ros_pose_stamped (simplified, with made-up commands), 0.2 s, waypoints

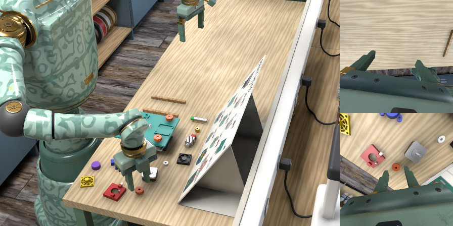R 494 -376 46, 0 0 -100, 57 82 -1, 42. L 432 317 151, 1 0 -100, -29 -96 0, 110. Base. Camera 973 -1252 1055, -31 73 -61, 94 34 -6
right_pose: {position: {x: 0.4936, y: -0.3756, z: 0.0462}, orientation: {x: -0.298, y: -0.955, z: 0.003, w: 0.001}}
right_gripper: {position: 0.0422}
left_pose: {position: {x: 0.4320, y: 0.3167, z: 0.1509}, orientation: {x: -0.989, y: 0.148, z: -0.004, w: 0.001}}
left_gripper: {position: 0.1100}
base: {forward: 0.0000, left: 0.0000, turn_left: 0.000}

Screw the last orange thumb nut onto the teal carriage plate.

right_pose: {position: {x: 0.4922, y: -0.3744, z: 0.0277}, orientation: {x: -0.298, y: -0.955, z: 0.003, w: 0.001}}
left_pose: {position: {x: 0.4319, y: 0.3169, z: 0.1510}, orientation: {x: -0.989, y: 0.148, z: -0.004, w: 0.001}}
base: {forward: 0.0000, left: 0.0001, turn_left: 0.000}
